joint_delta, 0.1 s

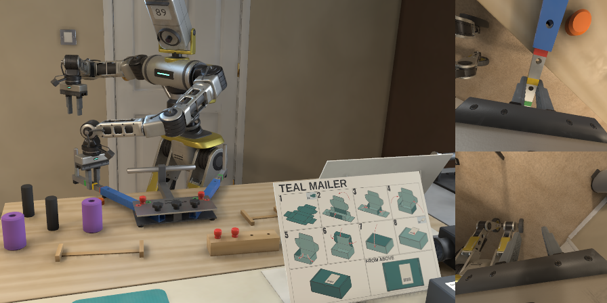R joints 58 74 -48 125 89 -104 33, 341 -310 213, 0 0 -100, 25 -97 0, 43. L joints 65 16 -80 69 67 -83 142, 506 67 25, 1 -1 -100, 100 0 1, 19. Torso joints 418. Base. Camera 1439 1546 670, -72 -64 -28, -67 74 4

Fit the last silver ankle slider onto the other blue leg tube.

R500501500501500500500500 L504548493530516507487481 B500500500
